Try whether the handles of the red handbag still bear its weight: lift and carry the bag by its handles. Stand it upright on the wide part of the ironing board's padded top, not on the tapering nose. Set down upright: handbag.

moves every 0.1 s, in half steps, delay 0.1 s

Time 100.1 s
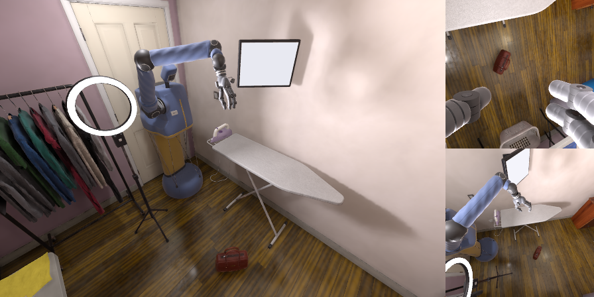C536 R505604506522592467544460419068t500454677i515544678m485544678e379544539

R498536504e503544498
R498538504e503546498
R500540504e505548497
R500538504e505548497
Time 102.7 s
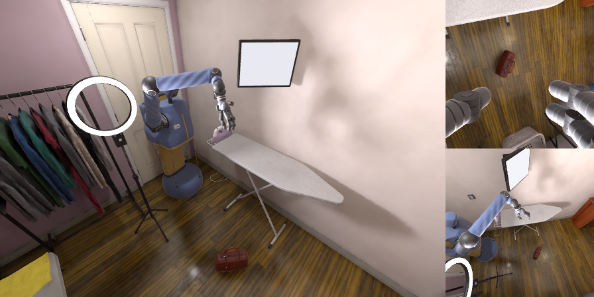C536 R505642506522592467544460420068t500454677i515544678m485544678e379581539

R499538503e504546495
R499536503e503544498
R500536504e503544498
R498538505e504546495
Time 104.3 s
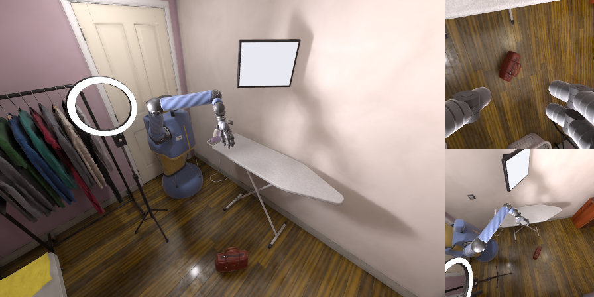C536 R505677506522592467544460419068t500454677i515544678m485544678e379616539

R499540503e504546495
R499540503e502546495
R499538503e502544496
R499536503e503544498
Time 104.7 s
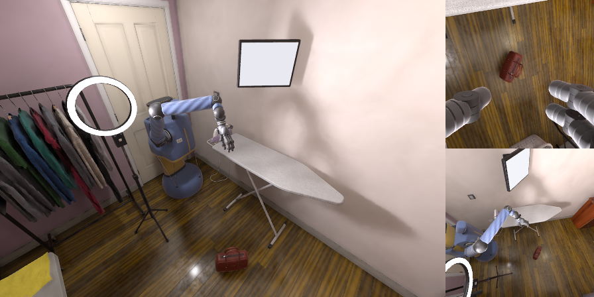C536 R505686506522592467544460419068t500454677i515544678m485544678e379625539

R499534503e503544498
R500534504e503544498
R500538504e502544496
R499538503e502544496
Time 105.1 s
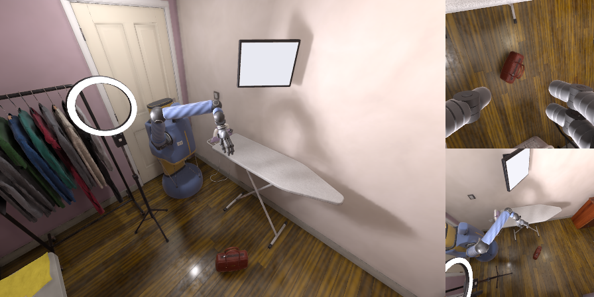C536 R505694506522592467544460419068t500454677i515544678m485544678e379634539

R499538503e502544496
R499538503e502546496
R499538503e502546496
R499536503e502546496
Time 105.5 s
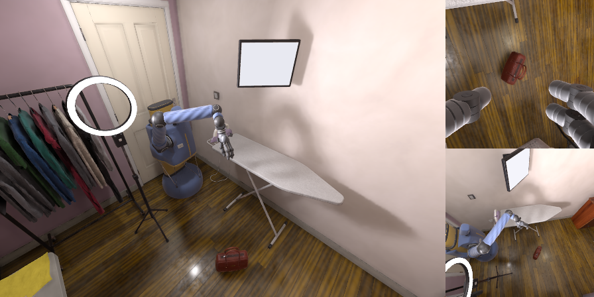C536 R505703506522592467544460419068t500454677i515544678m485544678e379642539

R499538503e502546496
R499540503e502546496
R499538503e502546496
R500536504e503544498
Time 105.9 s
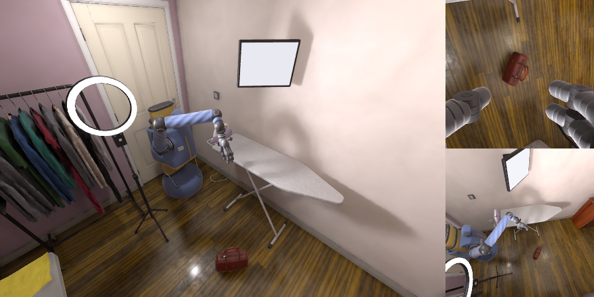C536 R505712506522592467544460419068t500454677i515544678m485544678e379651539

R500538504e502544496
R499538503e502544496
R499536503e502544496
R499530503e504542500
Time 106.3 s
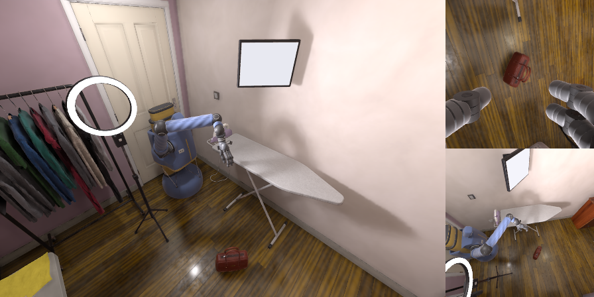C536 R505721506522592467544460419068t500454677i515544678m485544678e379660539

R499524503e505540504
R499518503e504532502
R499512503e503520498
R500504504e502510496
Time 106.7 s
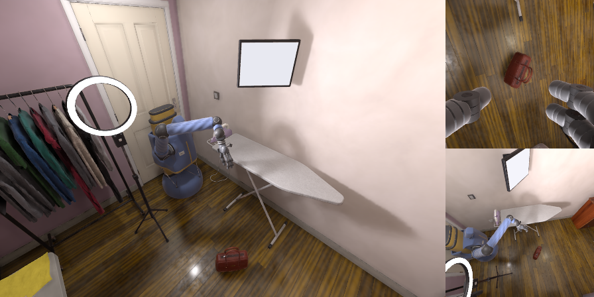C536 R505726506522592467544460419068t500454677i515544678m485544678e379668540

Re502506496
R501500502
hold
hold
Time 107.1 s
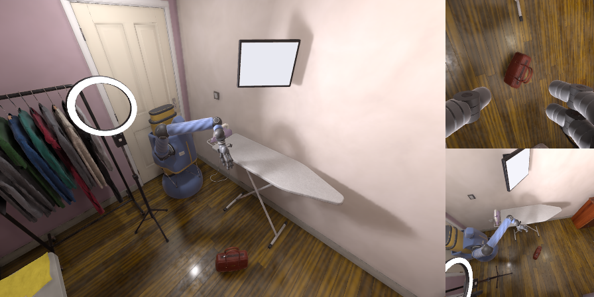C536 R505727506522592467544460419068t500454677i515544678m485544678e379668540

hold
R500518491e497502495
R502542476e494504490
R504568459e497520470
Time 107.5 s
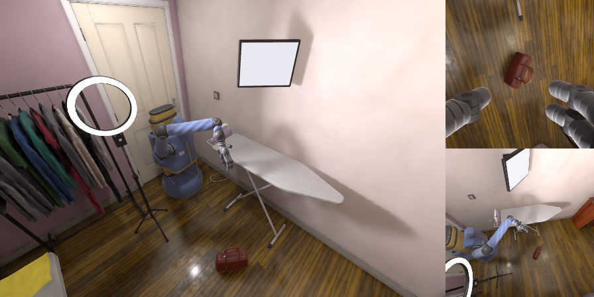C536 R505730504522592467544460419068t500454677i515544678m485544678e379668540

R504584447e499538450
R503594441
R504594442
R505594444
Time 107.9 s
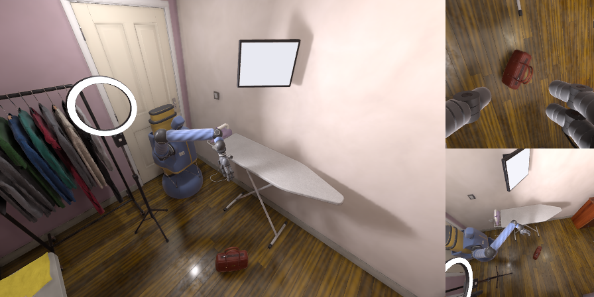C536 R506749492522592467544461419068t500454677i515544678m485544678e379674532

R504592442501502497500
R504592442501506497500
R504594442499508498500
R505594444499508498500
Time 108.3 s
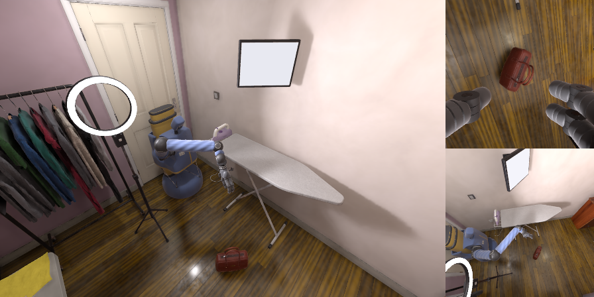C536 R507770479521592467541461418068t500454677i515544678m485544678e380686519

R505592444501508497500
R504592442501510497500e516586438
R506594441501510497500
R505596440501510497500
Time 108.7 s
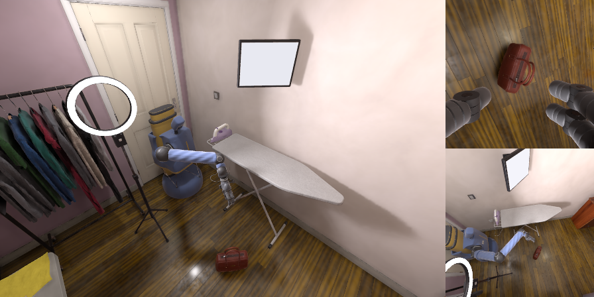C536 R509790466520592466535461415068t500454677i515544678m485544678e383700509

R505592444499510498500e518584455
R504590442499510498500
R503594441501510497500
R504592442501508497500e522582469
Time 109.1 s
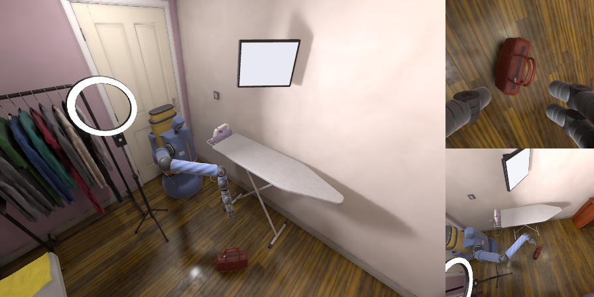C536 R510812453518592466528462412068t500454677i515544678m485544678e387717499

R507592443499508498500e520590470
R506594441499510498500e524584477
R506592441501510497500e520586479
R507590443500510496500e523592480
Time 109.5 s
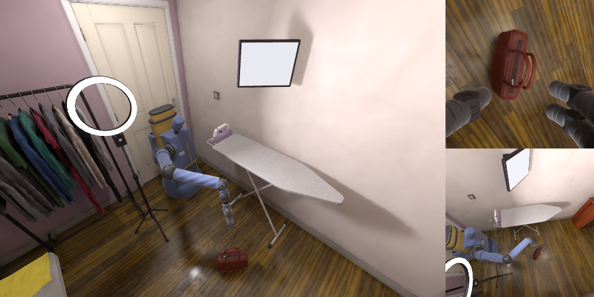C536 R511833440517592466521462410068t500454677i515544678m485544678e391734494

R504592442498510497500
R506592441499508498500e526590492
R505588444499508498500e532594496
R506578453499508498500e526580501
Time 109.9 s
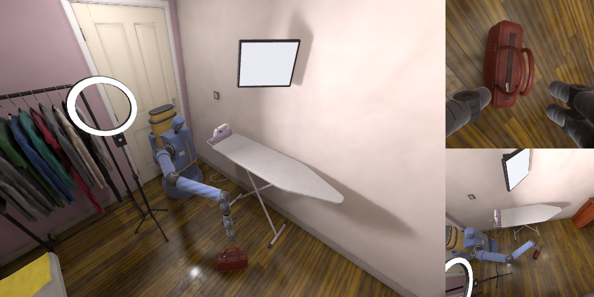C536 R512853427516592465515463408068t500454677i515544678m485544678e397751491

R505558465498506497500e528554505
R503526480
hold
hold
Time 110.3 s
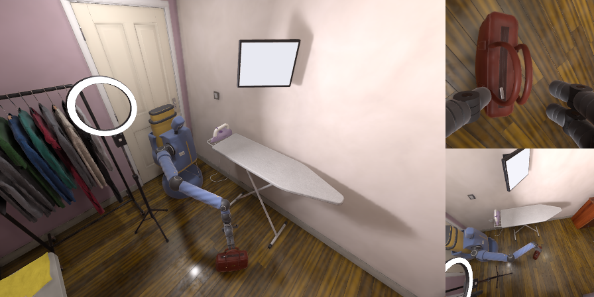C536 R512864420515592465511463408068t500454677i515544678m485544678e401762491

hold
R501498502
hold
R498496501
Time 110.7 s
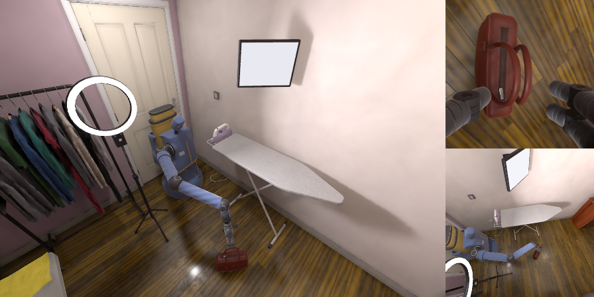C536 R513864420516592464511462408068t500454677i515544678m485544678e401762491

hold
R500496500
hold
hold
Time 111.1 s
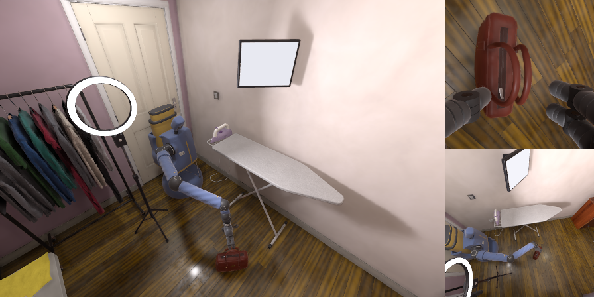C536 R513864420516592464511462408068t500454677i515544678m485544678e401762491

hold
R507518492500502500500t500509500i500492500m500492500
R515544482t500503500i500498500m500498500
R518564476t500509498i500493499m500493499
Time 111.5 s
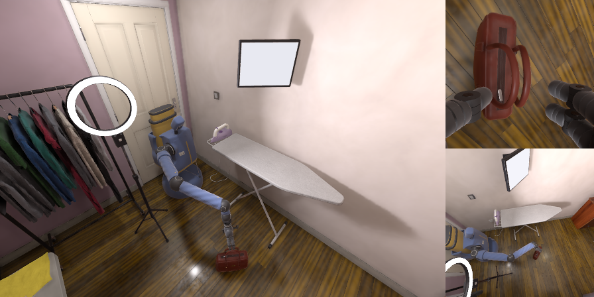C536 R514867419515592464510463408061t500457677i515541678m485541678e402764492

R516564475t500505500i500495500m500495500
R511554480
R507540484t500503501i500496501m500496501e530554517
R505518493t500506499i500496499m500496499e520538511
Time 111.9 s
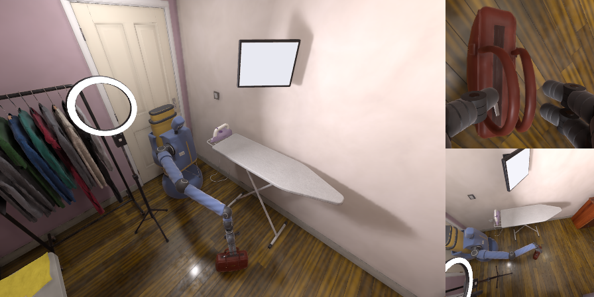C536 R517881413515592465510463408050t500463677i515536678m485536678e411775496

Rt500513497i500490498m500490498e510520506
R498494501t500500501i500499500m500499500
Rt500496501
R498494501500500500500
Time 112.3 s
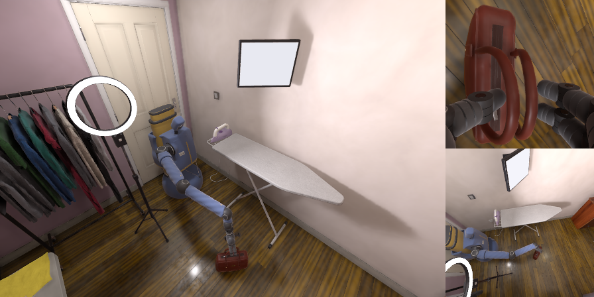C536 R517883413515592464510463408038t500470676i515530677m485530677e412779497

hold
Rt500505500i500495500m500495500
Rt500505500
Rt500505500
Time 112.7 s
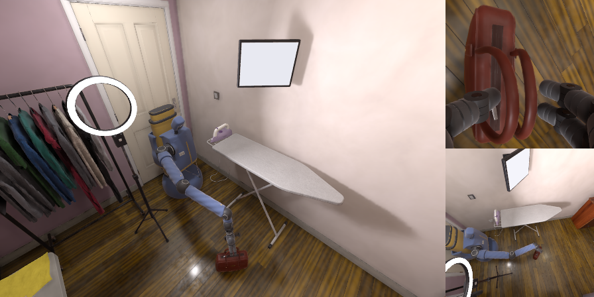C536 R517883413515592465510463408041t500467677i515531678m485531678e412779497

Rt500505500i500495500m500495500
Rt500505500i500495500m500495500
Rt500505500i500495500m500495500
Rt500505500i500495500m500495500
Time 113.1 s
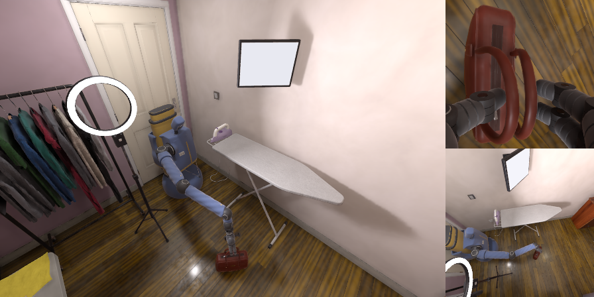C536 R517883413515592465510463408029t500474677i515525678m485525678e412779497

Rt500505500i500495500m500495500
Rt500505500i500495500m500495500
Rt500505500i500495500m500495500
Rt500505500i500495500m500495500
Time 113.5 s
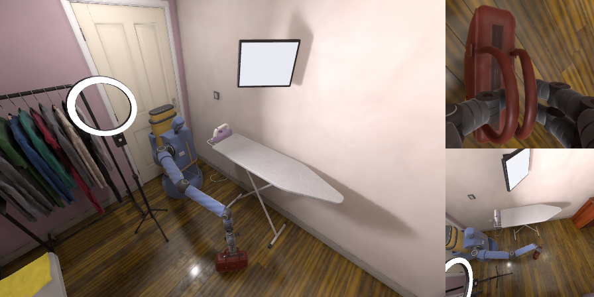C536 R517883413515592465510463408018t500479677i515520678m485520678e412779497

Rt500505500i500495500m500495500
Rt500505500i500495500m500495500
Rt500505500i500495500m500495500
Rt500505500i500495500m500495500
